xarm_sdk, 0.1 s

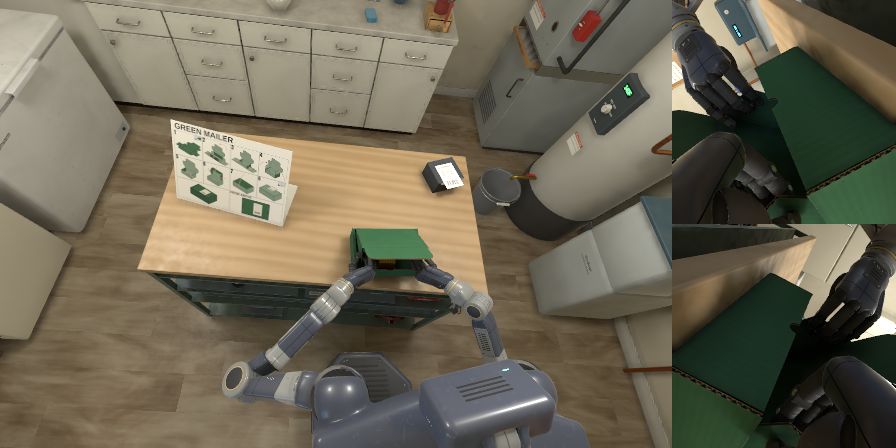R 489 -99 986, 97 9 -24, -9 100 0, 1, tips 15 37 123, 21 53 125, 4 52 123, -12 52 120, -28 86 110. L 491 101 987, 97 -8 -23, 8 100 0, 0, tips 16 -40 122, 20 -52 125, 5 -51 123, -12 -49 120, -28 -52 109. Base. Camera 108 287 1972, 45 -9 -89, -3 -100 9
right.set_servo_cartesian([489.1, -99.5, 985.9, 180.0, 76.1, -174.9])
right.set_gripper_position(6)
right.move_thumb(15.3, 36.9, 122.8)
right.move_index(20.5, 53.0, 125.4)
right.move_middle(3.8, 52.2, 123.3)
right.move_ring(-11.6, 51.6, 120.1)
right.move_little(-27.9, 85.8, 109.6)
left.set_servo_cartesian([490.5, 101.4, 987.3, 179.4, 76.9, 174.9])
left.set_gripper_position(0)
left.move_thumb(15.6, -39.5, 122.0)
left.move_index(20.5, -51.5, 124.9)
left.move_middle(4.6, -51.0, 122.9)
left.move_ring(-11.7, -49.5, 120.1)
left.move_little(-27.7, -51.7, 109.2)
base.move(0.0, 0.0, 0.0)

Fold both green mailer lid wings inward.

right.set_servo_cartesian([490.5, -99.7, 985.9, 180.0, 75.9, -174.8])
right.set_gripper_position(55)
right.move_thumb(15.3, 33.9, 122.8)
right.move_index(20.5, 57.0, 125.4)
right.move_middle(3.8, 56.2, 123.3)
right.move_ring(-11.6, 56.6, 120.1)
right.move_little(-27.8, 89.1, 109.6)
left.set_servo_cartesian([490.6, 100.4, 984.4, 179.2, 76.1, 174.6])
left.move_thumb(17.7, -64.5, 110.0)
left.move_index(19.1, -27.6, 111.0)
left.move_middle(4.7, -47.8, 121.7)
left.move_ring(-11.3, -48.1, 119.7)
base.move(0.1, 0.1, 0.0)
